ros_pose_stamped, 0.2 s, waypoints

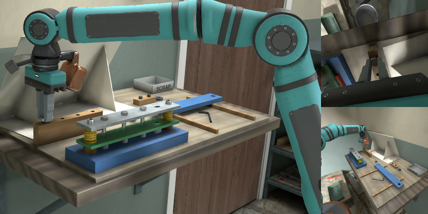R 467 672 86, 0 0 -100, 91 42 0, 17. Base. Camera -734 896 493, 87 -39 -29, -39 -92 7
pose: {position: {x: 0.4674, y: 0.6718, z: 0.0865}, orientation: {x: 0.539, y: 0.842, z: 0.002, w: 0.001}}
gripper: {position: 0.0169}
base: {forward: 0.0000, left: 0.0000, turn_left: 0.000}

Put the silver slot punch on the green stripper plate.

pose: {position: {x: 0.4671, y: 0.6716, z: 0.1183}, orientation: {x: 0.540, y: 0.842, z: 0.002, w: -0.002}}
gripper: {position: 0.0000}
base: {forward: -0.0007, left: 0.0006, turn_left: 0.000}
